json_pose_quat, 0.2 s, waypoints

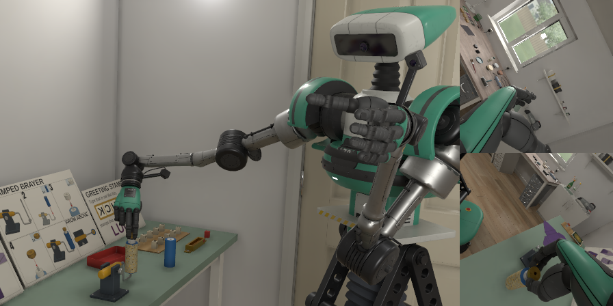R 399 -578 149, 2 0 -100, 41 91 1, 18, tips 17 31 124, 24 63 125, 7 64 125, -10 43 56, -22 41 51. L 474 420 609, 98 -9 15, -11 -98 14, 96, tips 15 12 123, 21 -106 124, 4 -106 125, -13 -107 122, -28 -104 102. Base. Camera 945 1005 658, -47 -87 -15, -88 47 5
{"right": {"position": [0.399, -0.578, 0.149], "rotation": [0.009, 0.207, 0.978, 0.003], "gripper": 0.018, "thumb": [0.017, 0.031, 0.124], "index": [0.024, 0.063, 0.125], "middle": [0.007, 0.064, 0.125], "ring": [-0.010, 0.043, 0.056], "little": [-0.022, 0.041, 0.051]}, "left": {"position": [0.474, 0.420, 0.609], "rotation": [0.089, 0.651, 0.015, 0.753], "gripper": 0.096, "thumb": [0.015, 0.012, 0.123], "index": [0.021, -0.106, 0.124], "middle": [0.004, -0.106, 0.125], "ring": [-0.013, -0.107, 0.122], "little": [-0.028, -0.104, 0.102]}, "base": [0.000, 0.000, 0.000]}

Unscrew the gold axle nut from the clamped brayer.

{"right": {"position": [0.400, -0.578, 0.149], "rotation": [0.009, 0.267, 0.964, 0.007], "gripper": 0.020, "thumb": [0.017, 0.029, 0.124], "index": [0.024, 0.065, 0.125], "middle": [0.007, 0.065, 0.125], "little": [-0.021, 0.041, 0.051]}, "left": {"position": [0.475, 0.420, 0.608]}}
